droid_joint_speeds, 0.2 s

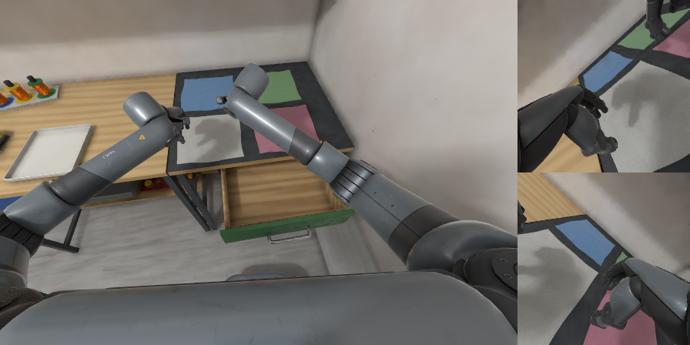R joints 49 12 -43 76 17 -73 43, 684 24 903, 2 0 -100, 98 18 2, 52, tips 17 13 123, 27 81 124, 6 81 124, -13 40 67. L joints 29 55 -40 106 30 -65 52, 628 241 880, 4 0 -100, -100 -3 -4, 49, tips 17 -14 124, 27 -80 125, 6 -80 125, -13 -40 66. Torso joints 648. Base. Head -3 57. Camera 120 -3 1389, 54 -3 -84, -5 -100 0

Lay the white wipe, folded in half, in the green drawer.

[0.43, -0.10, -0.51, -0.68, 0.37, 0.40, 0.29, 0.51, 0.000, 0.000, 0.000, -0.001, -0.008, 0.000, 0.000, -0.005, 0.000, 0.000, 0.000, 0.000, 0.40, -0.20, -0.07, -0.77, 0.41, 0.19, -0.42, 0.48, 0.000, 0.000, 0.000, 0.000, 0.000, 0.000, 0.000, 0.000, 0.000, 0.000, 0.000, 0.000, 0.000, 0.000, 0.000, 0.00, 0.00, 0.00]
